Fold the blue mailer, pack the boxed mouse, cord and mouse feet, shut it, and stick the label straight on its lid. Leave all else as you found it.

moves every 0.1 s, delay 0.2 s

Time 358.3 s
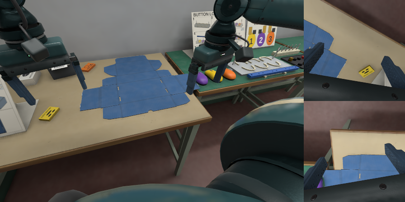C543 R543566335500600501414500450110e609517300 L440558315500600500414500449110e398514255 E469543

hold
R500498500 L500498500
R500491500e500491500 L500491500e500491500
R500483500e500483500 L500483500e500482500
R500477500e500478500 L500477500e500478500
R500474500e499476499 L500474500e501477500
R500477500e500477499 L500477500e501479500
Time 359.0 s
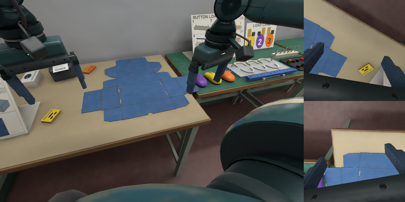C543 R543565335500600501414500450110e609517300 L440557315500600500414500449110e398514255 E469543

R500481500e500481500 L500481500e500481500
R500481500e500482500 L500482500e500481500
R500482500e500482500 L500482500e500481500
R500485500e501483501 L500485500e499483500
R500492500e501489501 L500492500e498488501
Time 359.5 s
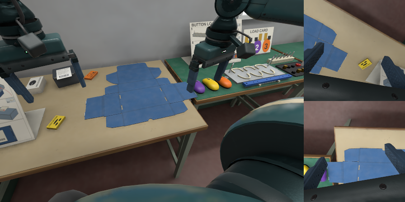C543 R543564335500600501414500450110e609516300 L440556315500600500414500449110e398513254 E469543

hold
hold
L500499500
hold
hold
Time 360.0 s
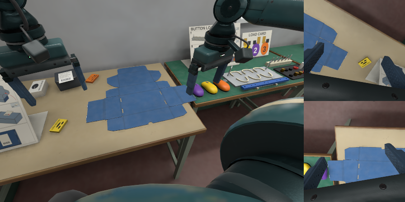C543 R543566335500600501414500450110e610517300 L440558315500600500414500449110e397514255 E469543

B504497496
B514491486
B527483474
B538477464
B545472457
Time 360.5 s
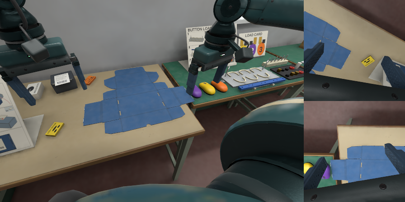C543 R543566335500600501414500450110e610517301 L440558315500600501414500449110e397514255 E469543

B548469453
B547469454
B543471458
B536476464
B526484474
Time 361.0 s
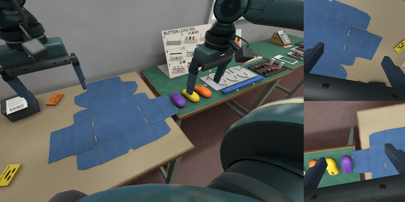C543 R543566335500600501414500450110e608517299 L440558315500600500414500449110e397514250 E469543

B514492486
hold
hold
hold
hold
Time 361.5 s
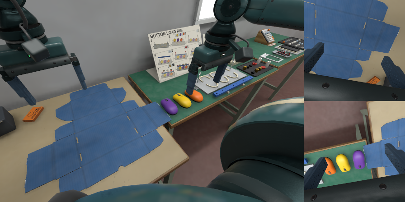C543 R543566335500600501414500450110e610517301 L440558315500600500414500449110e398514255 E469543

hold
hold
hold
E509501
E532505
E565509
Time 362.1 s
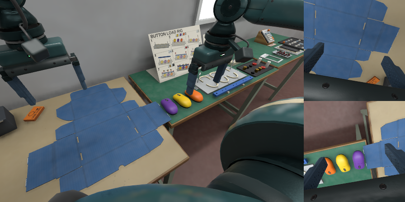C543 R543566335500600501414500450110e610517300 L440558315500600500414500449110e398514255 E469543

E593513
E608515
E602514
E576511
hold
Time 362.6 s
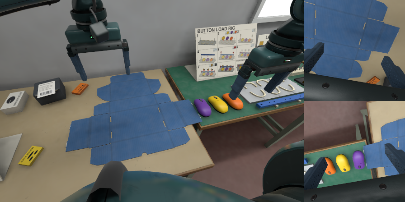C547 R583565310500600501401500488110e630516251 L481557332500600500401500487110e417513294 E493546

hold
hold
hold
hold
hold
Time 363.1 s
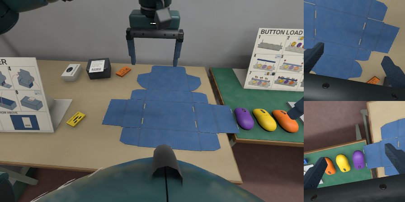C548 R598564292500600501400500509110e632515225 L502556334500600501400500508110e433512310 E505548

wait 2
L502501498499499499500
L507502496497498496500
L511504493495497493500
L516504490493495490500e496506501
L521504486490492488500e498507502
L525502483486490486500e496510502
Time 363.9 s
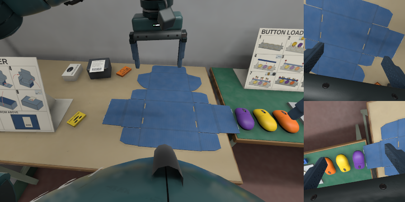C548 R598564292500600501400500509110e632515225 L509557331512599492401513500110e432515311 E505548

L528500481483488483500e495513503
L531496479481486482500e494516503
L534489479477484481500e494517503
L535482481473481480500e494519503
L535476485468478480500e492521502
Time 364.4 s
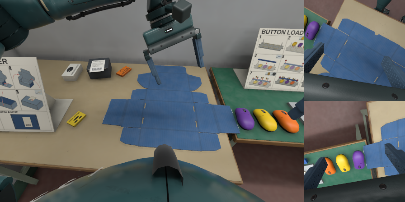C548 R598564292500600501400500509110e632515225 L524556321544584469411536470110e430522312 E505548

L532469491463476480500e492524502
L529462499458475481500e491526501
L524459510454474482500e491526500
L517459523450474483500e490526499
L509462537445474484500e489528497
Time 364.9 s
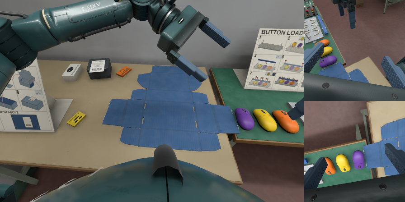C548 R598565292500600501400500509110e632516225 L541536319588523459456509411110e426535313 E505548

L501470550441474486500e489528496
L493481560438476487500e491530495
L484497568435477487500e489530493
L477516571432478487500
L471535569431479487500
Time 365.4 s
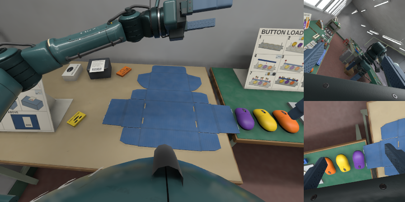C548 R598564292500600501400500509110e632515225 L538526350597477510486418444110e420549311 E505548

L467554562430480488500
L465571549430481489500
L464583534431481490500e490526487
L466583519434481492500e492521489
L471570510441481495500e496506496
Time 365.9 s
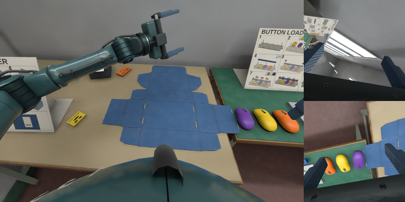C548 R598564292500600501400500509110e632515225 L522557376581505558469419550110e414563305 E505548

L473554506448480498500e499491503
L473541501454479501500e501482507
L471533496458477503500e502480508
L470527490461476504500e502480507
L470521486464477505500e501479506
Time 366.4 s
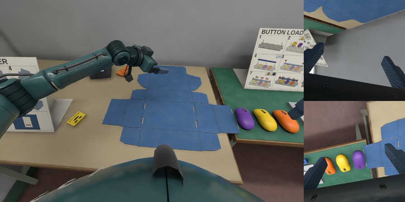C548 R598564292500600501400500509110e632515225 L506586378557561555437491577110e413560305 E505548

L470515482467477506500e501481505
L468512480471478508500e501484504
L466511480475480509500e499488502
L462511482479483510500
L460513483483486511500
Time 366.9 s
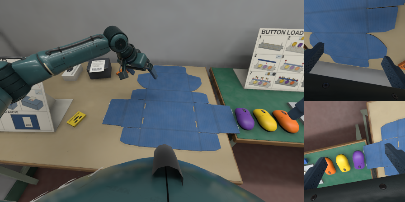C548 R598564292500600501400500509110e632515225 L488595369530591528410518539110e413551308 E505548

L461512485487489512500
L464509486489491511500
L469507487490492509500e494504496
L474506489492493508500
L480504491494495506500
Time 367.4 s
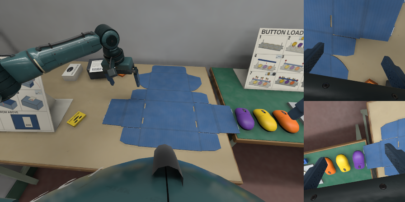C548 R598564292500600501400500509110e632515225 L466601359506600506401505513110e409550306 E505548

L487502494496497504500
L493501496497498502500
hold
L499500500
hold
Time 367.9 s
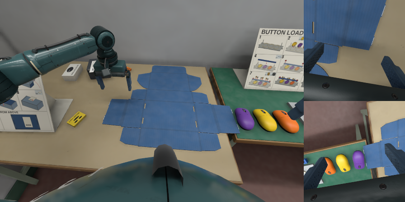C548 R598564292500600501400500509110e632515225 L461602357500600500400500508110e407550305 E505548

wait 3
R502502502501502501500
R505504504501504503500
R507507506501505505500
R508510508502507506500e505521497
R509513510502508508500
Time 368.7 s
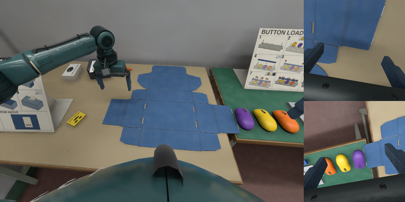C548 R599565293497600502401497513110e633520224 L461602357500600500400501508110e407550305 E505548

R508517513502509509500
R506522516501509510500e505537506
R502526519500508510500e503542511
R496529522500507510500e499543518
R489532526499506510500e496542524
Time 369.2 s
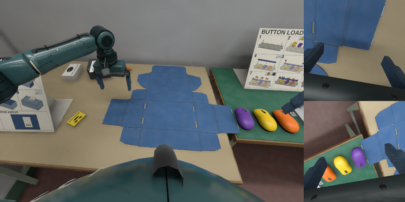C548 R603575300480598506406479528110e636539227 L461602357501600500400501508110e407550305 E505548

R481533530498503510500e493539530
R473532533497501508500e488536538
R465530535497499505500e484532543
R458527535497497503500e480525548
R453523535497495500500e476518550
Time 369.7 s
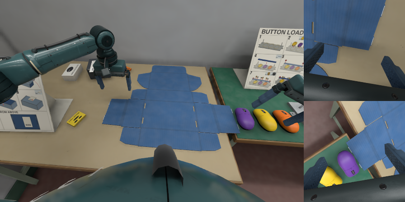C548 R591595318463593503413464535110e630560245 L461602357500600500400500508110e407550305 E505548

R451518534498493497500e473510551
R451513531499492494500e471503550
R453509528500492492500e469497547
R457504526501492490500e468492543
R463501523502492489500e469487538
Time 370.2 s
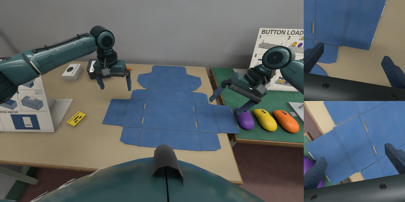C548 R564604336470595494407472525110e615565273 L461602357500600500400500508110e407550305 E505548

R467499521503493488500e471484533
R473497519504494489500e473483528
R479495516505495490500e477485521
R484495513505496491500e481486516
R488496510504497493500e485489512
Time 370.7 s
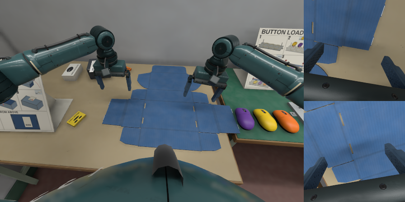C548 R548603346490599495401490512110e599556291 L461602357500600500400500508110e407550305 E505548

R492497507502498495500e490493507
R496498503501499497500e495497503
Re499497501
hold
hold
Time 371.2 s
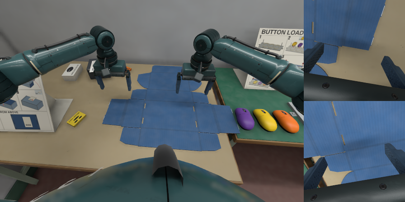C548 R543602350500600500400501508110e594552295 L461602357500600500400500508110e407550305 E505548

hold
hold
R498509498 L500507500500500501483
R496519496 L500514500500500501465
R495524495 L501516500500500500500
R495523495 L501515500500500500460
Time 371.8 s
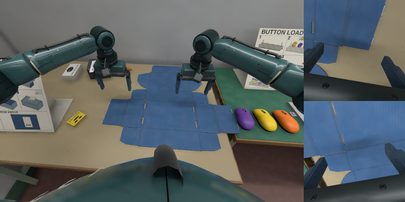C548 R543604350500600500400500508110e594554295 L461604357500600500400500508106e408552305 E505548

R495522495500500501500 L500516500500500500466
R495522495 L500516500500500500460
R495522495 L500516500501500500467
R495521495 L500515500501500500460
R497518497 L500515500500500500468
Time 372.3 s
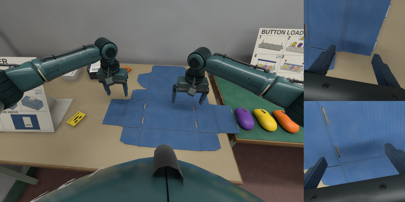C548 R540617347500600500400500508110e593561293 L461612357500600500400500508061e408556304 E505548

R498516498 L501515500500500500461
R499512499 L500516500
R499510499 L500516500500500500471
R499509500 L501516500
R500508500 L501517500
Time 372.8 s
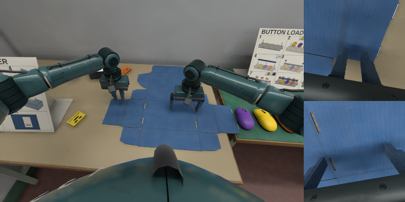C548 R539626346500600500400500508110e592565292 L461621357500600500400500508016e409559304 E505548

R500507500 L500518500
R500508500 L500516500
L500510501
hold
hold
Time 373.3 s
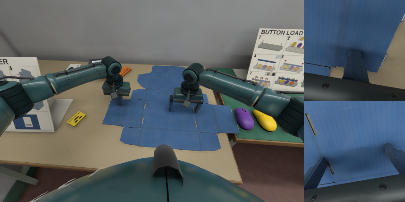C548 R538628346500600500400500508110e591566293 L462628358500600501400499508000e411563304 E505548

R495507500 L495508501
R490506501 L490506501
R482506501 L482506502
R478506501 L477506502e488496495
R479506501e484500507 L475506502
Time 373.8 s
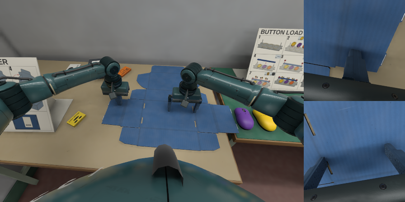C548 R534628347500600500400500508110e588566294 L458628358500600501400500508000e409562303 E505548

R481506502 L476506502
R487506501500500500500 L484506501
hold
hold
hold
